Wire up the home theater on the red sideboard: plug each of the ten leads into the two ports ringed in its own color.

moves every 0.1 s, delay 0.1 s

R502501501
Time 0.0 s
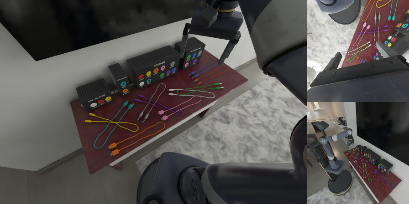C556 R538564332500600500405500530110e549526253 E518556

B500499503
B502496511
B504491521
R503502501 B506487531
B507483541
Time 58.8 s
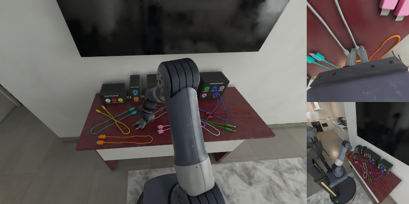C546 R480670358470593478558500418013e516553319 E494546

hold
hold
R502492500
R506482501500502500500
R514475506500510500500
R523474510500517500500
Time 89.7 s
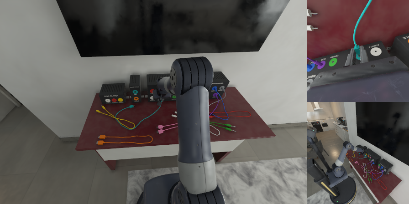C546 R512659405498593537400500493015e525552321 E494546

R502502502
R501501503
R500501504
R500501505
R500501505
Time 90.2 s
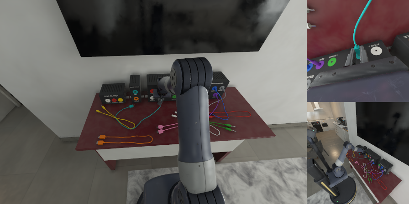C546 R512660408497593537400500492015e525553322 E494546

R501500505
R501500506
R500500507
R500500507
R500500508
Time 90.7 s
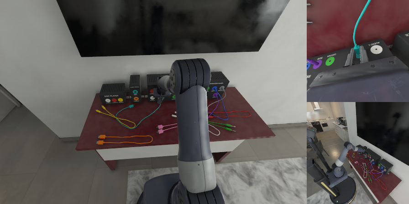C546 R512660410497593536400500492015e525555324 E494546

R500500510
R500500511
R500500510
hold
hold
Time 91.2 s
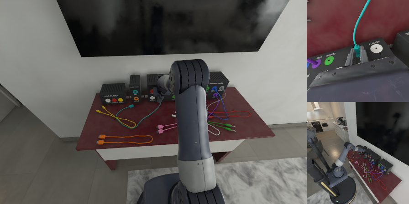C546 R512660411497594535400500492015e525556325 E494546

R501500504
R501500499
R501500498
R501500498
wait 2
R501500498501500500518
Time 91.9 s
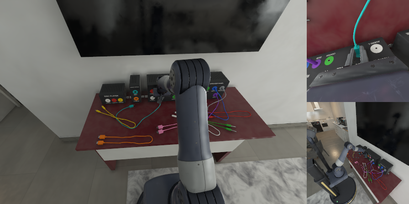C546 R512660410497593537400500492015e525555323 E494546

hold
hold
hold
R501495498
R501487494
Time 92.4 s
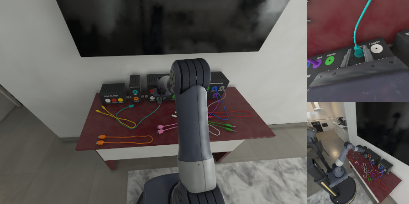C546 R512660410497593538400500492033e525554323 E494546

R501475489
R501465485
R499459483501503500500
R493458482502509500500
R480472485503514500500
